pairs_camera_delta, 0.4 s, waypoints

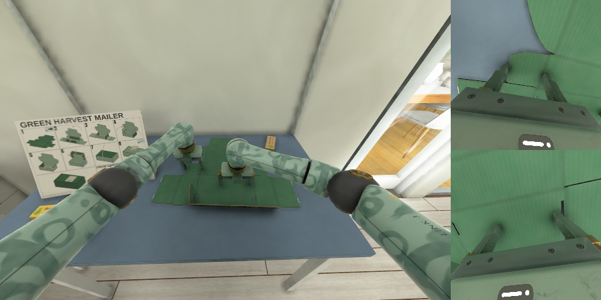R 42 139 636, 0 64 77, 100 0 0, 109. L -150 82 707, 6 71 70, 100 -2 -6, 71. Base. Head 0 39. Camera 524, 0 -78 -63

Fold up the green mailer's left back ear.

R: position x=+0 y=+12 z=+8 rotation rx=-0.6 ry=-0.3 rz=-0.2 grip=+1 | L: position x=+9 y=-19 z=-13 rotation rx=+0.0 ry=+1.2 rz=-1.6 grip=-1 | base forward=+0 left=+0 turn_left=+0.0 | head pan=-0.2 tilt=+0.1
